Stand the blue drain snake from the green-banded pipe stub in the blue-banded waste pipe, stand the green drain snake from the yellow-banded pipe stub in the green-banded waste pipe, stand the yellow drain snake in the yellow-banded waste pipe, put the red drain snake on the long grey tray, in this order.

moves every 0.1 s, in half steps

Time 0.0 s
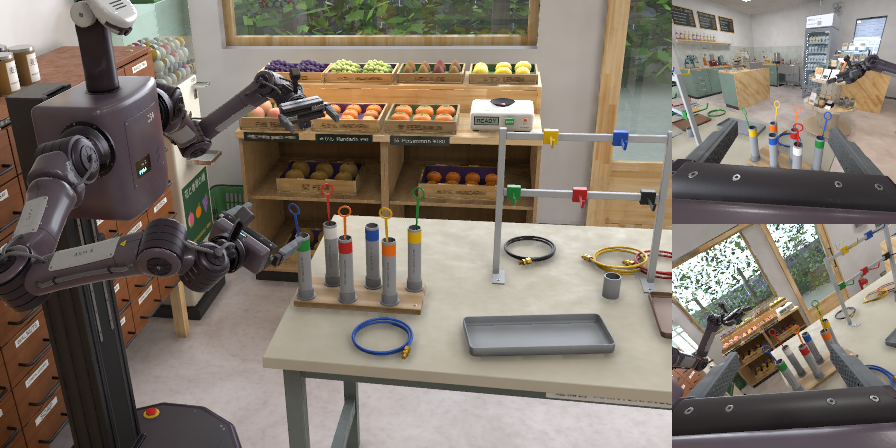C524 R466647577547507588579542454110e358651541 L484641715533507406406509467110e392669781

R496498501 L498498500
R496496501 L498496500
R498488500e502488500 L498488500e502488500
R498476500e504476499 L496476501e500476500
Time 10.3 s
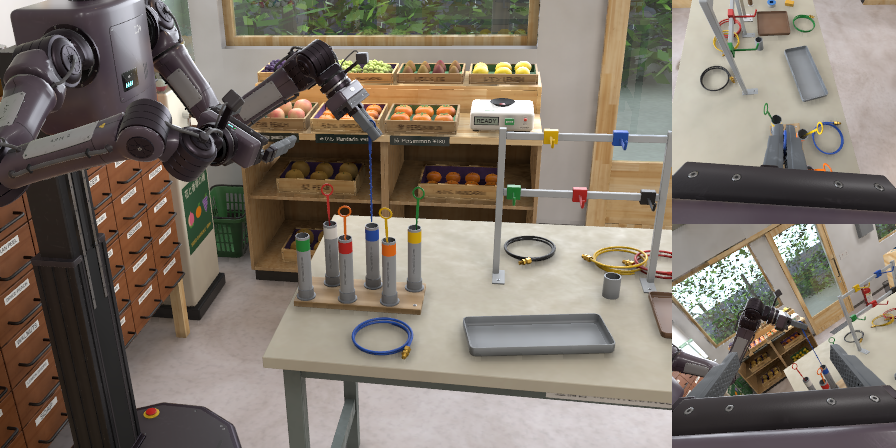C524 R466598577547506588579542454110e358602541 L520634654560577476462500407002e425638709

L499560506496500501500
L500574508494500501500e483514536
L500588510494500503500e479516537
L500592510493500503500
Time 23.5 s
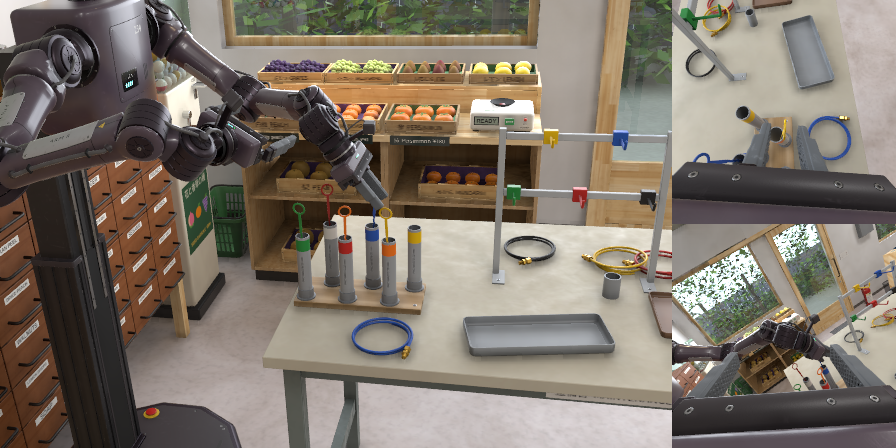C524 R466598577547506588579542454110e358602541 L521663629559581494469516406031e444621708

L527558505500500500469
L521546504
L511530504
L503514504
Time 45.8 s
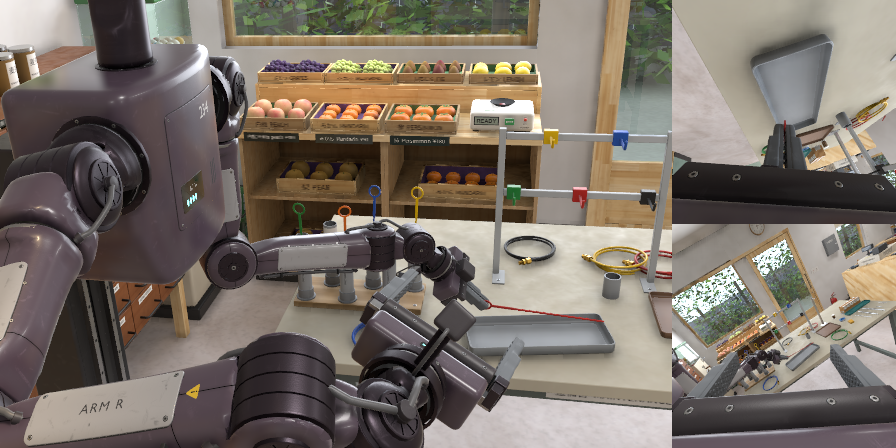C524 R526598412547507588579542455110e418602375 L569703587567573513519466592001e447650551

L510540563485476497500
L507528548491482498500
L502518532493488497500
L499508516
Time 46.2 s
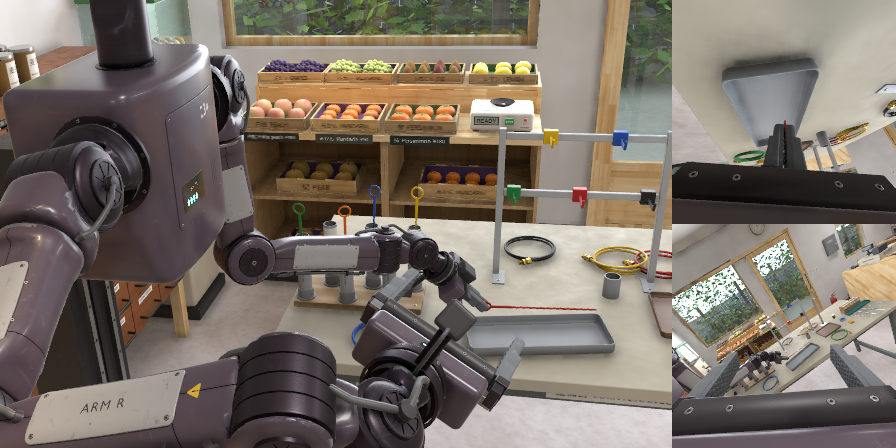C524 R526598412547507588579542455110e418602375 L571710597567573516505474596001e454650553

hold
hold
hold
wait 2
L500500500
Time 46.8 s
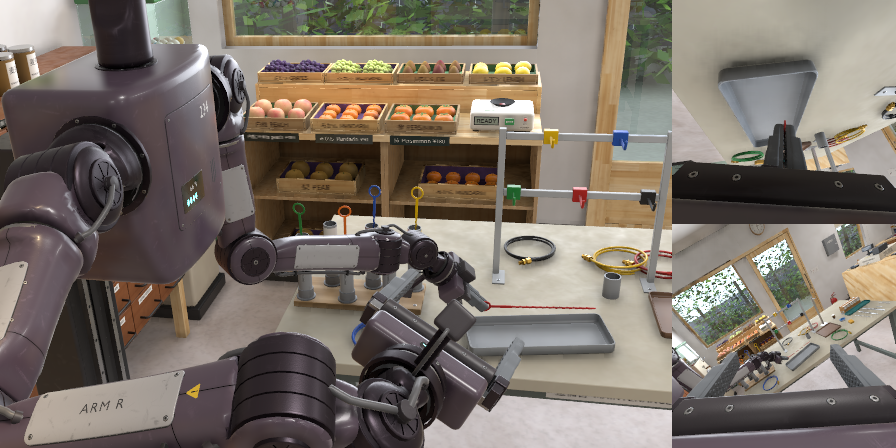C524 R526598412547507588579542455110e418602375 L571710598567573516505474596001e454650553

hold
hold
hold
L498522500
L500542500
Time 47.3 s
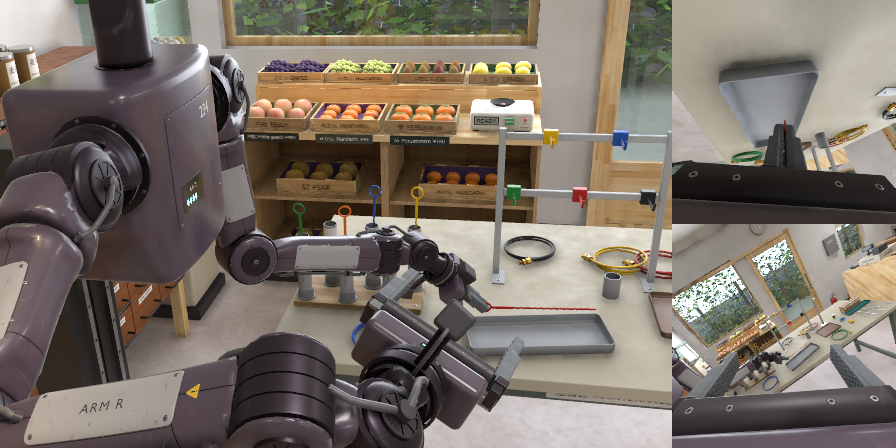C524 R526598412547506588579542455110e418602375 L572712597567573516505474596001e454650553

L500550500500498500500
L500550500
L500544500e521496504
L498534502e519496503
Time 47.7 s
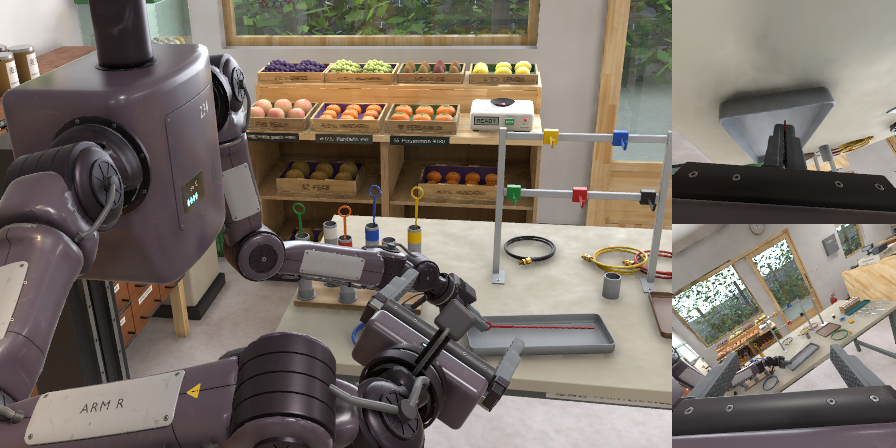C524 R526598412547507588579542455110e418602375 L572723597566573517504474596001e458649555

L498516500
L498504500
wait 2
L498498502500500500514
hold
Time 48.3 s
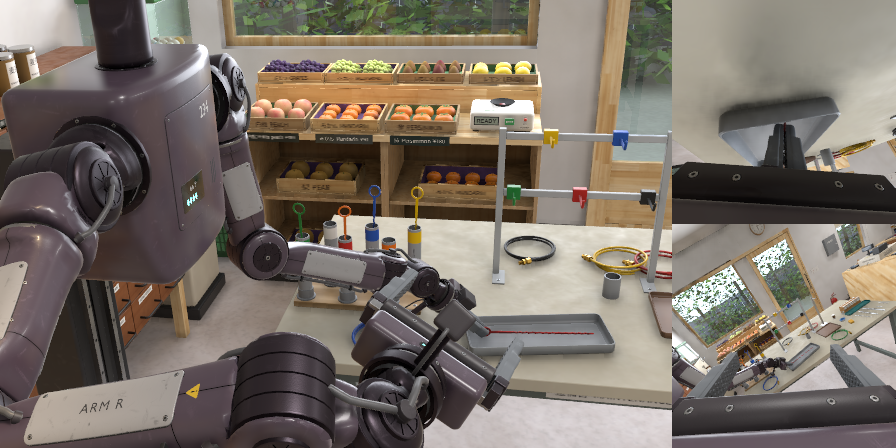C524 R526598412547507588579542455110e418602375 L572725597566573517504474596001e459649555

hold
hold
hold
hold
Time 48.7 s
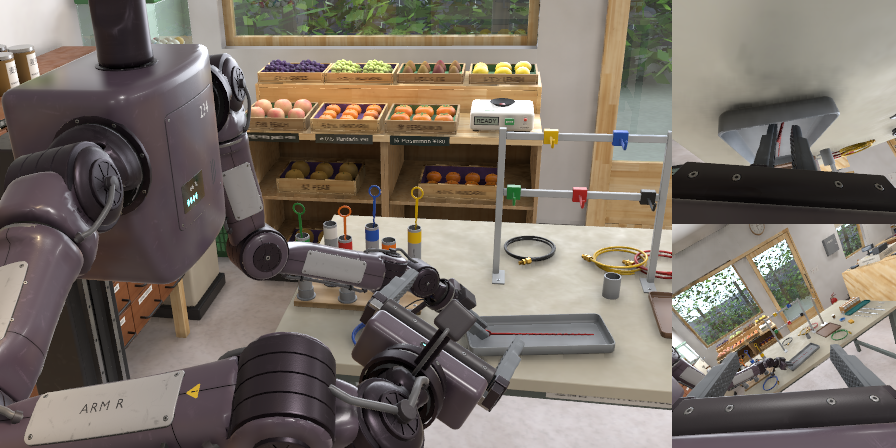C524 R526598412547507588579542455110e418602375 L572725597566573517504474596015e459649555

L496496501500500500516
L485478499
L475456495498500500519
L468440492
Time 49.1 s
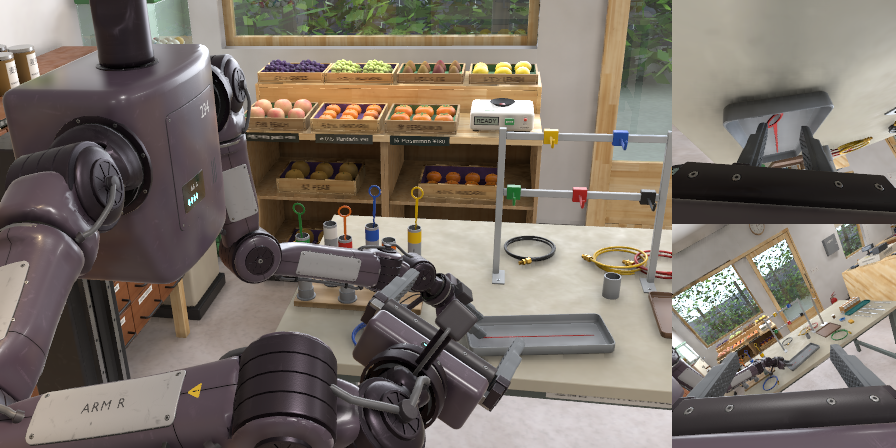C524 R526598412547507588579542455110e418602375 L569720596566573517504474597046e454650553

L466432492500500500519
L466422492
L466412492500500500519
L468414494e468498473
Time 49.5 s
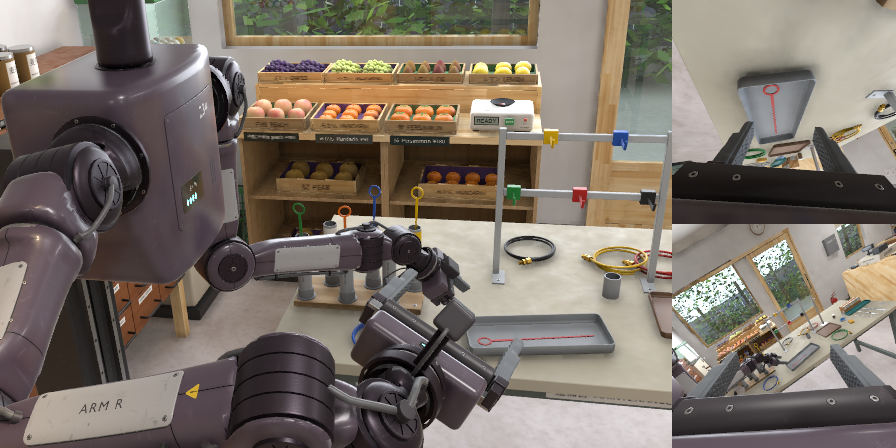C524 R526598412547506588579542455110e418602375 L561703594566573517504474596079e444650548

L473426497500500500519e475498488
L482446499e480498502
L488464500
L494484501
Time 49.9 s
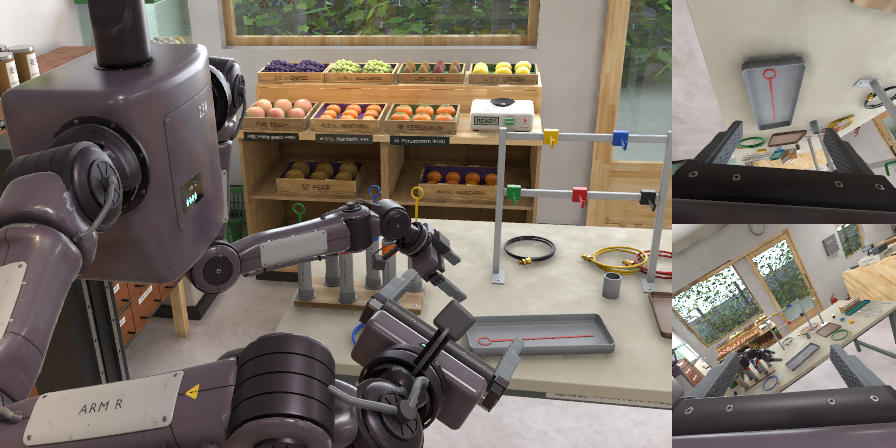C524 R526598412547506588579542455110e418602375 L557690593566573517504474596098e439649546

L498496502
hold
hold
hold
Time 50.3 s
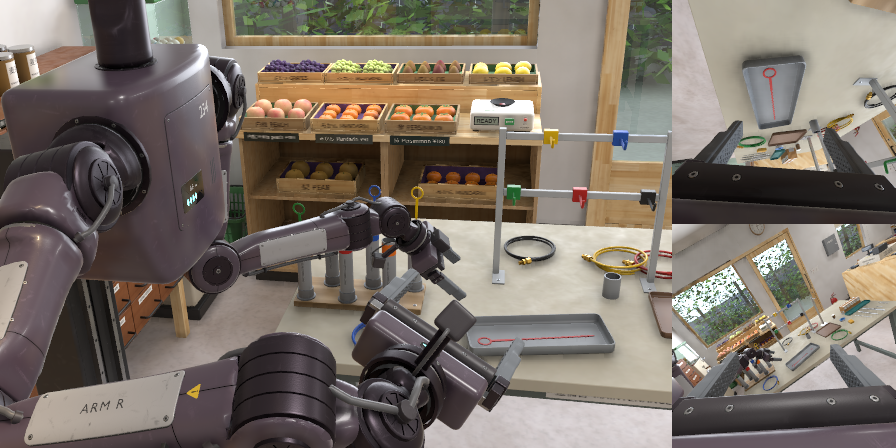C524 R526598412547506588579542455110e418602375 L557690593566573517504474596098e439649546

hold
hold
hold
hold
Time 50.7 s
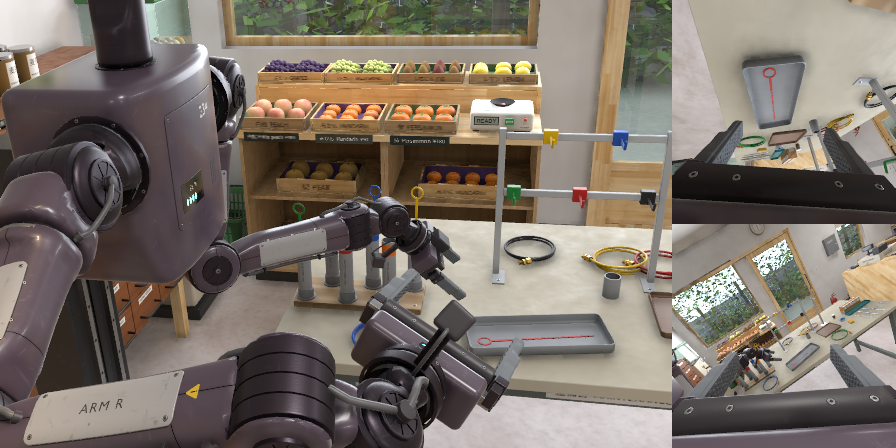C524 R526598412547507588579542455110e418602375 L557690593566573517504474596098e439649546

done
